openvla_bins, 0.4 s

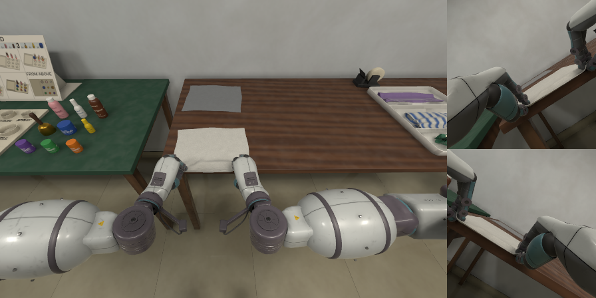R 50 69 610, -9 0 100, -8 -100 -1, 0, tips 22 49 153, 30 63 155, 6 61 155. L -155 69 610, 6 -1 100, -7 100 1, 0, tips 24 -47 153, 36 -58 153, 6 -59 153. Base. Head 0 49. Camera 1321, 0 -66 -75

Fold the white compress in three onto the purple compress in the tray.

128 128 128 128 128 128 1 128 129 127 128 127 127 128 128 128 128 128 128 128 128 128 0 128 128 128 129 129 128 128 128 128 128 128 128 128 128
